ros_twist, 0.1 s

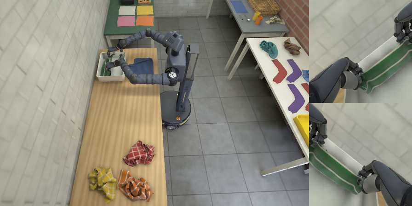R 751 -226 106, 34 11 -93, 91 20 36, 0, tips 18 47 121, 22 61 126, 4 57 124, -12 54 122, -28 56 109. L 732 -34 108, 35 -5 -93, -93 2 -36, 0, tips 19 -48 121, 21 -62 126, 4 -55 124, -12 -52 122, -28 -54 109. Base. Camera 163 1192 1423, 4 -53 -85, -100 -6 -1

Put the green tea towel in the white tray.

right_twist: {linear: {x: -0.072, y: -0.010, z: -0.072}, angular: {x: -0.05, y: 0.24, z: 0.02}}
right_gripper: {position: 0.000}
right_thumb: {thumb_x: 0.000, thumb_y: 0.000, thumb_z: 0.000}
right_index: {index_x: 0.000, index_y: 0.000, index_z: 0.000}
right_middle: {middle_x: 0.000, middle_y: 0.000, middle_z: 0.000}
right_ring: {ring_x: 0.000, ring_y: 0.000, ring_z: 0.000}
right_little: {little_x: 0.000, little_y: 0.000, little_z: 0.000}
left_twist: {linear: {x: -0.066, y: -0.013, z: -0.068}, angular: {x: -0.05, y: 0.22, z: 0.02}}
left_gripper: {position: 0.001}
left_thumb: {thumb_x: 0.000, thumb_y: 0.000, thumb_z: 0.000}
left_index: {index_x: 0.000, index_y: 0.000, index_z: 0.000}
left_middle: {middle_x: 0.000, middle_y: 0.000, middle_z: 0.000}
left_ring: {ring_x: 0.000, ring_y: 0.000, ring_z: 0.000}
left_little: {little_x: 0.000, little_y: 0.000, little_z: 0.000}
cmd_vel: {linear: {x: 0.000, y: 0.000}, angular: {z: 0.00}}
